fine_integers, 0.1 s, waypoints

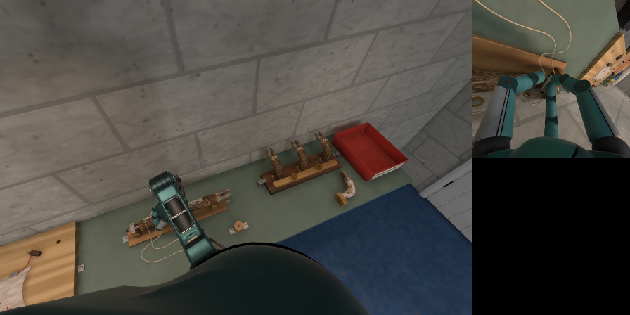R 271 365 98, -37 46 -81, -51 62 59, 8, tips 0 -20 153, 8 4 153, -8 5 153. Base. Head 17 54. Camera 100 22 860, 56 17 -81, 30 -96 0
27064,36511,9815,9478,-26419,-8641,837,0,-1967,15333,756,437,15340,-783,452,15335,0,0,0,3001,9399

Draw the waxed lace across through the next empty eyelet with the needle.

27064,36515,9824,9544,-26517,-8602,278,0,-1190,15238,674,368,15258,-639,406,15268,113,0,-2,2921,9423
